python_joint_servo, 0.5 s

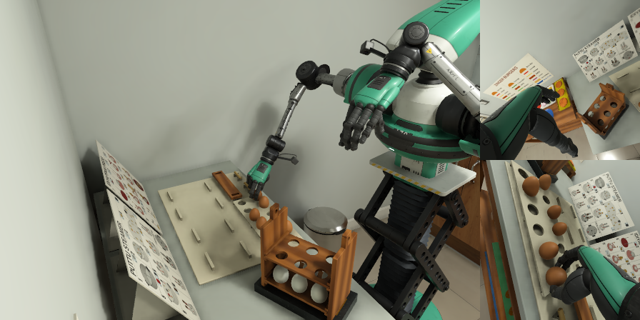R joints 42 96 -84 112 30 -11 30, 364 -436 44, 14 -23 -96, 88 48 1, 33, tips 15 22 124, 24 72 125, 6 69 125, -10 40 60, -21 40 55. L joints 97 37 -51 107 69 -113 56, 457 125 512, 0 0 -100, -100 0 0, 96, tips 15 12 123, 21 -106 124, 4 -106 125, -13 -107 122, -28 -104 102. Torso joints 328. Base. Camera 1076 607 829, -47 -76 -44, -84 54 -4
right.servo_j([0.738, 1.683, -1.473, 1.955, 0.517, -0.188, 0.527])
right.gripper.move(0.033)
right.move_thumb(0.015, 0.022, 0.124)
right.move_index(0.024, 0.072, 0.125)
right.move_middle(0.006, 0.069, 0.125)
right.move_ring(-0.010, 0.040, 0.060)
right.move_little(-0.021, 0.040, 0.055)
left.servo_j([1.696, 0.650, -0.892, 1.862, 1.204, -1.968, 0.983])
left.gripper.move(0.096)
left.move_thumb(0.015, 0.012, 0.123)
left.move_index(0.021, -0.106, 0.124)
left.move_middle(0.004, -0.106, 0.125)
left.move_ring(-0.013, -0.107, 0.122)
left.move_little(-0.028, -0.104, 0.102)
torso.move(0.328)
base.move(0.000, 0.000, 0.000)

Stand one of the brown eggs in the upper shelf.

right.servo_j([0.655, 1.781, -1.250, 2.129, 0.825, -0.315, 0.301])
right.gripper.move(0.018)
right.move_thumb(0.017, 0.038, 0.120)
right.move_index(0.023, 0.062, 0.123)
right.move_middle(0.006, 0.062, 0.123)
right.move_ring(-0.010, 0.041, 0.056)
right.move_little(-0.021, 0.041, 0.052)
left.servo_j([1.695, 0.650, -0.892, 1.860, 1.204, -1.967, 0.981])
